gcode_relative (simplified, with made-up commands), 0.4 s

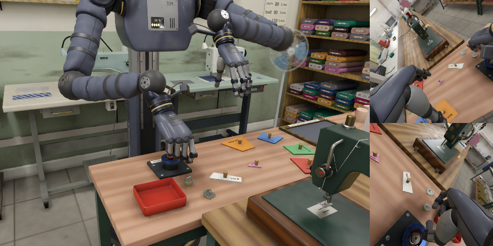R 572 -132 54, 0 0 -100, 97 25 0, 16, tips 17 25 106, 17 69 108, 6 43 74, -10 41 64, -22 40 58. L 466 76 212, 0 0 -100, -100 0 0, 96, tips 15 12 123, 21 -106 124, 4 -106 125, -13 -107 122, -28 -104 102. Camera 1187 -439 434, -83 43 -36, 44 90 4

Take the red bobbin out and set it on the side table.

T1 G91 G1 X-44.5 Y-6.1 Z-13.1 A0.0 B0.0 C0.0 S16.7
T1 M100 (ring) 0.0 0.1 1.2
T1 M100 (little) 0.5 -1.3 1.2
